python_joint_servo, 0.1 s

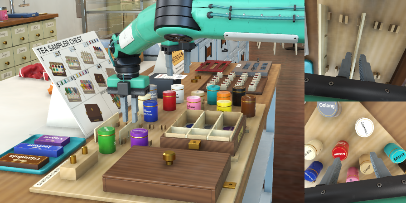R joints 95 49 -98 90 -87 85 -102, 643 -314 137, 0 1 -100, -61 -79 0, 61. L joints 94 7 -112 63 104 -72 -37, 701 6 62, 0 -1 -100, -100 0 0, 17. Torso joints 556. Base. Camera 231 1196 451, 31 -92 -26, -95 -31 -3
right.servo_j([1.651, 0.857, -1.708, 1.574, -1.515, 1.492, -1.772])
right.gripper.move(0.061)
left.servo_j([1.646, 0.124, -1.958, 1.106, 1.816, -1.263, -0.639])
left.gripper.move(0.017)
torso.move(0.556)
base.move(0.000, 0.000, 0.000)

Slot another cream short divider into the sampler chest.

right.servo_j([1.651, 0.858, -1.708, 1.575, -1.515, 1.492, -1.771])
left.servo_j([1.634, 0.115, -1.989, 1.100, 1.823, -1.228, -0.640])
